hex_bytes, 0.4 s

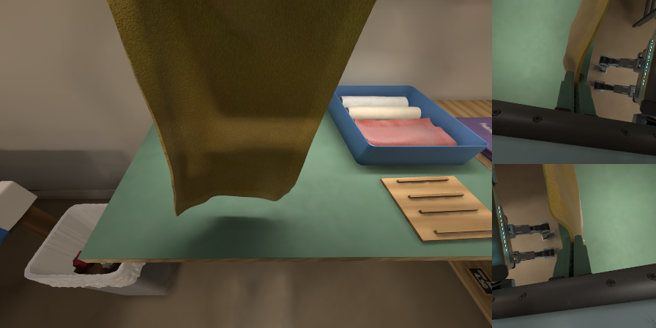R 119 -38 230, -53 85 -1, -1 0 100, 2. L -118 -35 233, 50 87 0, 1 -1 -100, 3. Base. Head 0 48. Camera 414, 0 74 67, 100 0 0

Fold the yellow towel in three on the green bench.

800800800800800800FCA800800800800800800F6C800800800800800
